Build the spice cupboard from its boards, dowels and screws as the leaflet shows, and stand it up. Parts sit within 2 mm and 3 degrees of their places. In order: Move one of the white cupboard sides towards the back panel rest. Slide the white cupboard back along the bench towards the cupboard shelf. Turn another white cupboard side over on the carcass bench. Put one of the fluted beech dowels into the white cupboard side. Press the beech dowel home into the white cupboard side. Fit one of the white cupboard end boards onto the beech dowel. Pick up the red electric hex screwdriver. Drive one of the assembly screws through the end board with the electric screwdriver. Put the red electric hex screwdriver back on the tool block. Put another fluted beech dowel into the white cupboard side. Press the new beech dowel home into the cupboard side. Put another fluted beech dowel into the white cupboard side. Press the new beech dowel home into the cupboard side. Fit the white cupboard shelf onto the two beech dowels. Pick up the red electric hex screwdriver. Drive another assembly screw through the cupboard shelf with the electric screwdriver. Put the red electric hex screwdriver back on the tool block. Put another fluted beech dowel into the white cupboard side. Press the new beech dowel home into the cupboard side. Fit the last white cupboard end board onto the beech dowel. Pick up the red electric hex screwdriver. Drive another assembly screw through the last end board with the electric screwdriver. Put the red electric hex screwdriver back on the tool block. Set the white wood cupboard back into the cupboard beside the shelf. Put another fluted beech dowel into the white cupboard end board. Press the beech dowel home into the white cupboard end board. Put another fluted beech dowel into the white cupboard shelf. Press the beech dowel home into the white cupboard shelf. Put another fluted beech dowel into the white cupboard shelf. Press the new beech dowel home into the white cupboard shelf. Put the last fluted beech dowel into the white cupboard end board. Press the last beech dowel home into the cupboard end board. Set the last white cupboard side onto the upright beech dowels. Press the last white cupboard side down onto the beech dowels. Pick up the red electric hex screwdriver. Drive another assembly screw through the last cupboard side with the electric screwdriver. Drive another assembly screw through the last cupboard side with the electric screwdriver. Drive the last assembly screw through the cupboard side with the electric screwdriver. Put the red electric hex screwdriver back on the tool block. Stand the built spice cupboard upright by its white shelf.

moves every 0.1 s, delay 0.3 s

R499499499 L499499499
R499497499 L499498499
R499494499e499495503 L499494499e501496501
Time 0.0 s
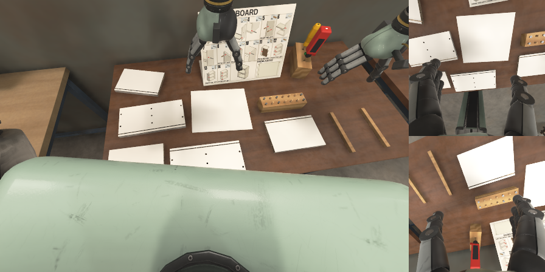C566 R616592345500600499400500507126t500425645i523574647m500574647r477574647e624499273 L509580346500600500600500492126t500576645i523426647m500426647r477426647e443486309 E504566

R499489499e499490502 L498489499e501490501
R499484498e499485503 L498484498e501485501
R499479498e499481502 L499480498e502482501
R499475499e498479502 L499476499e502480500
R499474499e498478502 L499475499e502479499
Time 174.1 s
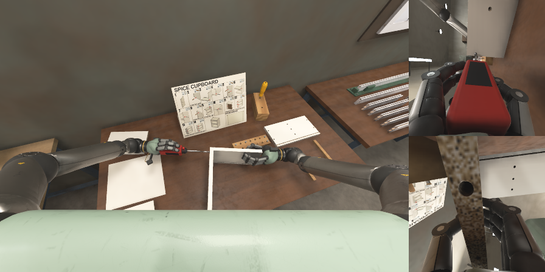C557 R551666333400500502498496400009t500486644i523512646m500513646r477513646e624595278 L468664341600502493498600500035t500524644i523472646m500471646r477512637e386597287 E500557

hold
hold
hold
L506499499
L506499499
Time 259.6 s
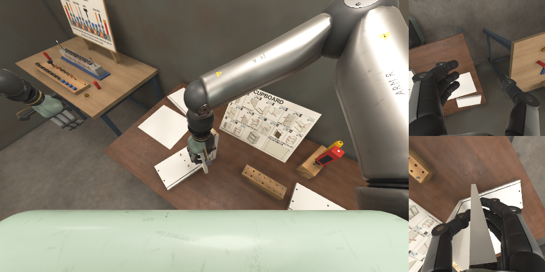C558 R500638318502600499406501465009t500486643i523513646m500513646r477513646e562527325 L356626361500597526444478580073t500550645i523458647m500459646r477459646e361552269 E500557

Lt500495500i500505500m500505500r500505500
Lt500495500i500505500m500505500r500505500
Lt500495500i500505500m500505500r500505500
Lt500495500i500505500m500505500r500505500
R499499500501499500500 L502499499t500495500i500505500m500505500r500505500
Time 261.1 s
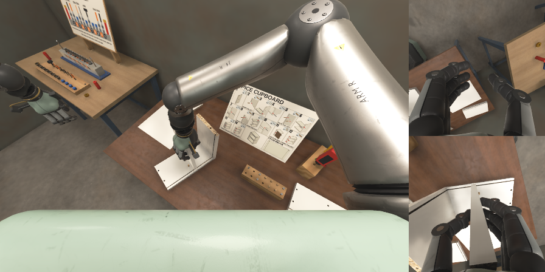C558 R484643325501600499417500444009t500486643i523513646m500513646r477513646e548532325 L351625363493597524456475586033t500531645i523479647m500480647r477480647e363552272 E500557

Lt500495500i500505500m500505500r500505500
Lt500495500i500505500m500505500r500505500
Lt500495500i500505500m500505500r500505500
Rt500532481i500478490m500476487r500476487 Lt500495500i500505500m500505500r500505500
Lt500495500i500505500m500505500r500505500
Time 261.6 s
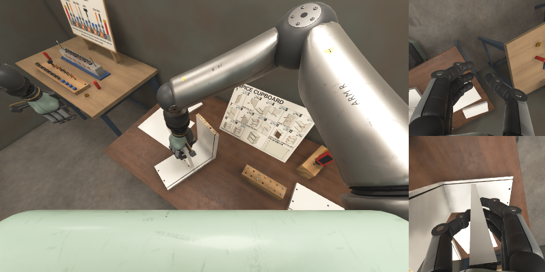C558 R481644326500600499419500441009t500486643i523513646m500513646r477513646e545532324 L351625363493597524456475586019t500524645i523486647m500487647r477487647e362552272 E500557

R501497499 Lt500495500i500506500m500505500r500505500
Re496497498 Lt500495500
Lt500495500e501498502
Lt500495500
Lt500495500
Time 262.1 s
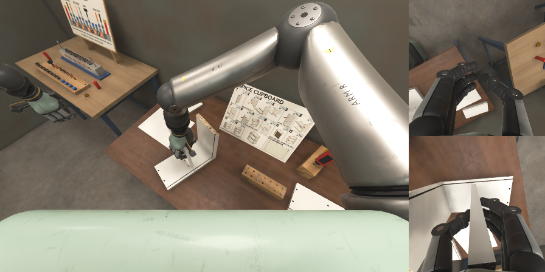C558 R481644326500600499419500441009t500486643i523513646m500513646r477513646e545532324 L351625363493597524456475586006t500517645i523493647m500494647r477494647e362552272 E500557

R501499499 L510498498499503501500t500495500
L520496498497507501500t500495500
L535494497496512501500t500494500
L547493496494516500500t500496498i500502499m500503499r500502499e505492513
L556492495493519500500e509484517
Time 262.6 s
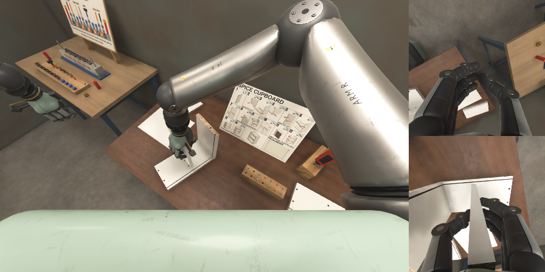C558 R481643326500600499419500441009t500486643i523513646m500513646r477513646e544531324 L353624362493597524457475587000t500511645i523496647m500496647r477496647e363551272 E500557

Re499500500 L560491495493521500500i500501499m500503498r500501499e511479521
L561492495493522500500t500497499i500501500e514477524
L561491495493522499500t500497499e517472525
L561491495493522498500m500503499e521469527
L562491494493523497500e525468528
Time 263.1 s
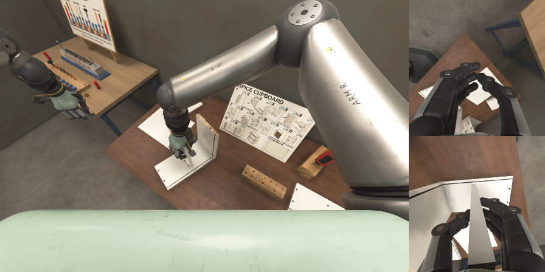C558 R481644326500600499419500441009t500486643i523513646m500513646r477513646e544531324 L378622361497599515487485598000t500509645i523497646m500494647r477497646e365545279 E500557

L561492494494522497500e527474528
L562491495494522497500e530476528
L562491495494522496500e531482528
L561492495495522495500e531490527
L561492495495522494500e532493526
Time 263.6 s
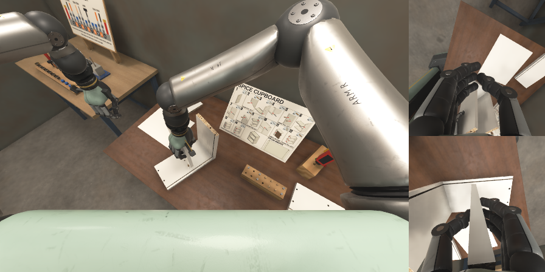C558 R481643326500600499419500441009t500486643i523513646m500513646r477513646e544531324 L411617358503600502529497596000t500509645i523498646m500494647r477497646e376529292 E500557

L561492495495522494500e534494525
L556492495496520494500e534495523
L550493495497517495500
L538495496498513496500
Rm500476487r500475487 L524497497498508497500
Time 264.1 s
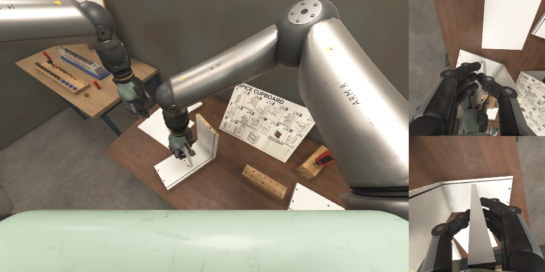C558 R480643326500600499419500441009t500486643i523513646m500513646r477513646e544531324 L444613355510599489566502575000t500509645i523498646m500494647r477497646e393522306 E500557

L512497498499504498500
L504498498
hold
hold
R502503499500500502500
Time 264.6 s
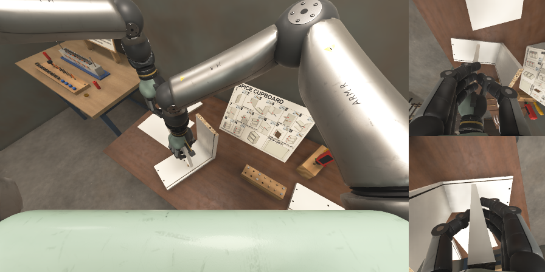C558 R480643326500600499419500441009t500486644i523513646m500513646r477513646e543531324 L461611354513598482580500560000t500509645i523498646m500494647r477497646e404521312 E500557

R503508500500500504500
R504510500500500505500
R503509500500500505500
R502505499
hold
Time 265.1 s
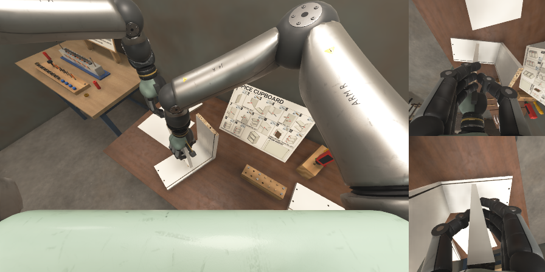C558 R481645326498600499419497441009t500486644i523513646m500513646r477513646e545533325 L462611354513598483580500560000t500509645i523498646m500494647r477497646e404521312 E500557

hold
hold
hold
R501501499500499500500 L506504494500501500500
R501503499 L510509489
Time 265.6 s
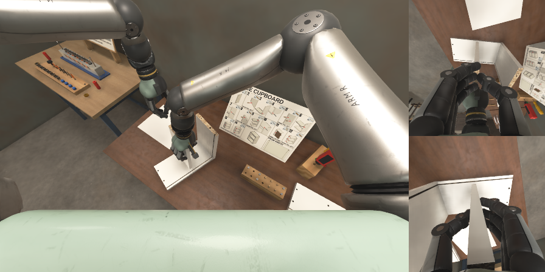C558 R481648326494600498420494441009t500486644i523513646m500513646r477513646e548535325 L462611354513598483580500560000t500509645i523498646m500494647r477497646e403521312 E500557

R500504498500499500500 L512512485
R501503498 L513512485
R501501498 L511512487501501500500
L509513489
Rt500532482r500476486 L506513493
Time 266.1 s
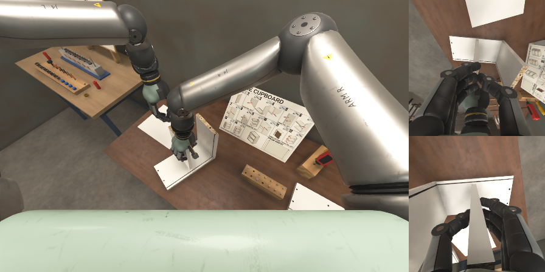C558 R481650326494600498420494440009t500486644i523513646m500513646r477513646e547536325 L465615350513598482581500559000t500509645i523498646m500494647r477497646e403523313 E500557

L503511496
R501500499 L501506498
hold
hold
hold
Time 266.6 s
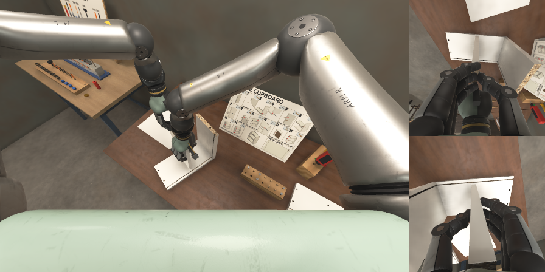C558 R481650326494600498420494440009t500486644i523513646m500513646r477512646e547537326 L468622346513598483581499558000t500509645i523498646m500494647r477497646e403527314 E500557

hold
L501504499
R501502500 L501509499
R501505500 L501511499
R501507499 L501512498
R501509498 L502513498i500499500
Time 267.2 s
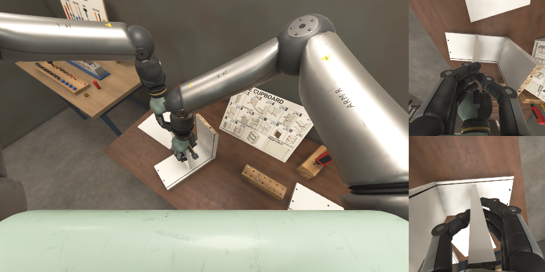C558 R481651326494600498420494440009t500486644i523513646m500512646r477512646e547537326 L468624346513598483581499558000t500509645i523498646m500495647r477497646e403528315 E500557

R501510499 L502514498
R501511499 L502515498
R501513499t500536476m500479491r500480491 L503515498t500498499m500502501
R501513499 L503515498
R501514499 L504516498
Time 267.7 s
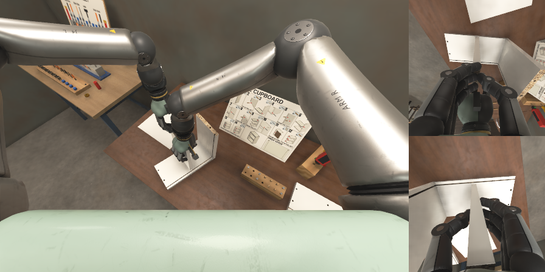C557 R481653328494600498420494440009t500486644i523513646m500512646r477512645e547539327 L468626347513598484581499559000t500509645i523499645m500495645r477497646e404529317 E500557

R501515499 L504516498m500501502
R501515499 L504517497t500491496i500502500m500505501r500504499
R501515499 Lt500477486i500510495m500513496r500512494
R501515499 L504516497t500465474i500517491m500520492r500519490
R501515499 Lt500465472i500517490m500521491r500517490
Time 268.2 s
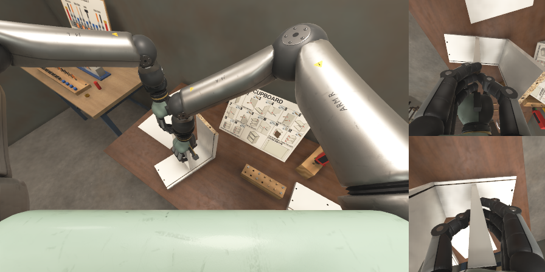C557 R481654328494600498420494440009t500486643i523513646m500513646r477512646e546540328 L468628348512598484581499559000t500509645i523499645m500495644r477497646e404531318 E500557

Lt500466474i500519490m500524491r500511494
R501515499 Lr500504498
hold
Lr500500501
R501515499 L503515497i500509495
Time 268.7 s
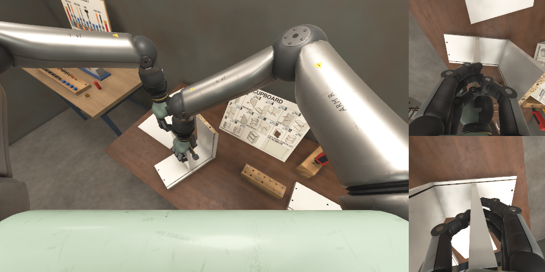C557 R481655329494600498420494440009t500486643i523513646m500513646r477513646e547541328 L468628348512598485581499559000t500506643i523501644m500495643r477516636e404531318 E500557

R501514499t500528484i500483493m500484493r500484493 L502514497t500471478i500501500m500526491r500499501
R501510499t500510496i500494498m500494498r500494498 L501509497t500474481i500496502m500525492r500498501
R501505499t500499500i500499500m500500501r500500501 L500503498t500477484i500495503m500524493r500496502
R501501499i500501500m500500501r500501500e496498499 L499498499500500500500t500504503i500479511m500505502r500480510
R501497499t500499500m500500499 L498492499
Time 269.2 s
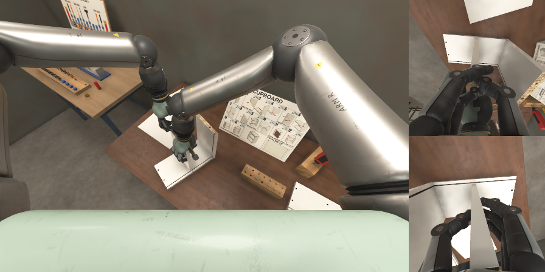C557 R480655328493600498420494440009t500486643i523513646m500513646r477513646e546541328 L468628348513598484581499559000t500502642i523518636m500491644r477517636e404531318 E500557

R501496499m500500499r500500499 L499488499t500472481i500500499m500521491r500500499
Rt500498500i500501499m500502499r500502499 L500487499501500500500t500469478i500510493r500510493
Rt500492501i500508500m500508500r500508500 L501492499t500532504i500495501m500503499r500495502
Rt500485501i500514499m500512500r500512500 Lt500535501i500488505
Rt500487501i500512500 L501500499
